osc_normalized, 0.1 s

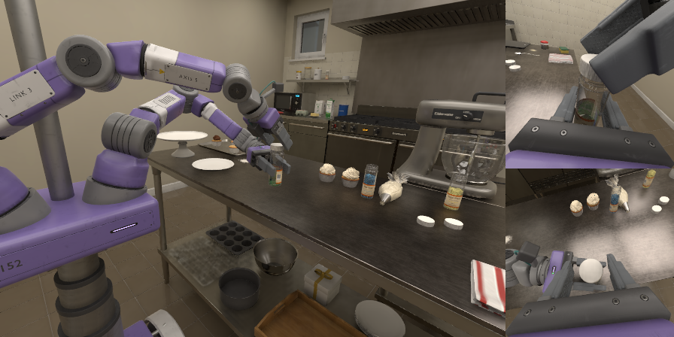R 310 490 218, 4 71 -71, 100 -5 0, 62. L 325 483 138, 94 -25 -21, -26 -97 0, 44. Camera 766 -74 361, -67 68 -30, 70 71 3

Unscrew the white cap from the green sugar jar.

[0.000, 0.000, 0.000, 0.000, 0.000, 0.000, 0.53, 0.000, 0.000, 0.000, 0.000, 0.000, 0.000, 0.27]
